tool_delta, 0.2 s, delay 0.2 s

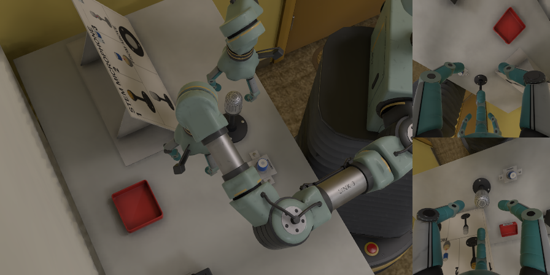R 87 1443 794, 0 100 0, -34 0 -94, 70, tips 0 -43 146, 37 22 147, -37 22 147. L -5 1411 598, 0 100 0, -99 0 -10, 72, tips 0 44 147, 38 -22 147, -38 -22 147. Base. Camera 1687, 1 91 41, 100 -1 0

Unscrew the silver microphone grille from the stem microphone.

R500502560500500515485t500508500i493496500m507496500 L500501500t500500500i500500500m500500500 B500500500
